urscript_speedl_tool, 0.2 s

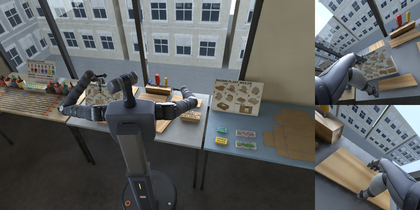R 171 1375 1579, -1 100 -1, 36 1 93, 89, tips 15 -5 124, 21 100 126, 4 99 126, -12 99 122, -28 97 106. L -529 1002 1351, 0 100 0, -4 0 -100, 96, tips 15 12 123, 21 -106 124, 4 -106 125, -13 -107 122, -28 -104 102. Base. Camera 2225, -5 67 74, 100 8 0

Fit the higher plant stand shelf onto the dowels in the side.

speedl(in_tool([0.004, 0.053, 0.001, 0.01, 0.00, 0.10]), a=5) # right
rq_move(0) # right
set_thumb([0.000, -0.051, -0.029]) # right
set_index([0.000, 0.062, -0.041]) # right
set_middle([0.000, 0.054, -0.033]) # right
set_ring([0.000, 0.053, -0.026]) # right
set_little([0.000, 0.055, -0.042]) # right
speedl(in_tool([0.000, 0.000, 0.000, 0.00, 0.00, 0.00]), a=5) # left
rq_move(0) # left
set_thumb([0.000, 0.000, 0.000]) # left
set_index([0.000, 0.000, 0.000]) # left
set_middle([0.000, 0.000, 0.000]) # left
set_ring([0.000, 0.000, 0.000]) # left
set_little([0.000, 0.000, 0.000]) # left
set_base([0.000, 0.000, 0.00])
